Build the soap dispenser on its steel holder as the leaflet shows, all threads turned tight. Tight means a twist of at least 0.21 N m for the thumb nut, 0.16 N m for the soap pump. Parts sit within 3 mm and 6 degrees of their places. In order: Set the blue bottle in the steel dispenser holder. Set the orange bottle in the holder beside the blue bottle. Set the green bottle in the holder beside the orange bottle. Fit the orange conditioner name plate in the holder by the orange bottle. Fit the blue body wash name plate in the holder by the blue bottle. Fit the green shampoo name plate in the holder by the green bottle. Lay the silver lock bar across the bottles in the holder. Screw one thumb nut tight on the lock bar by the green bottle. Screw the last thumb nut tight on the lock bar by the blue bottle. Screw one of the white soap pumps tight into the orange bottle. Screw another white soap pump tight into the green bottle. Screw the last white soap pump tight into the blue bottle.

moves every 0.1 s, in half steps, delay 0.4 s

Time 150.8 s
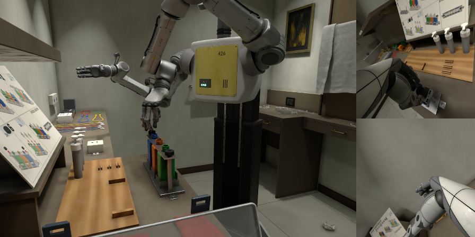C512 R388499553499504400400508501104t509490633i525612635m507613635r489613631e477545637 L474553467499600500526500596032t515473634i526425635m506425635r489456571e513436448

L501500498500390500500e492550472
L503500497502390501500
L503500497502390501500
L504502498502390501500e515538448
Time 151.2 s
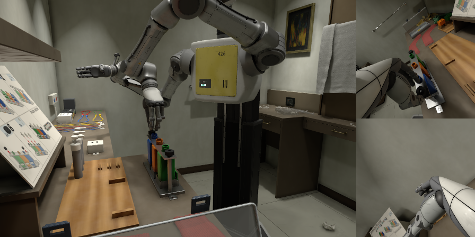C512 R388499553499504400400508501104t509490633i525612635m507613635r489613631e477546637 L474553467500600499442500581032t515473634i526425635m506425635r489456571e507450446

L503500497500390500500
L503500500502388501500
L504500498502388501500e545514428
L504500498502390501500
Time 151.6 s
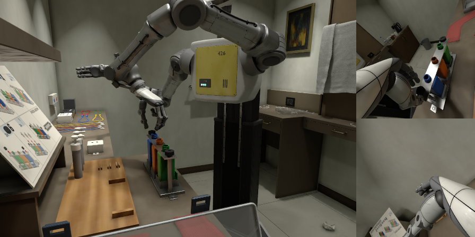C512 R388499553499504400400508501104t509490633i525612635m507613635r489613631e477546637 L474553467500600499401500516032t515473634i526425635m506425635r489456571e509457437

L504498498502390501500
L504498498502388501500
L504500498502388501500e575480435
L504500498500388503500
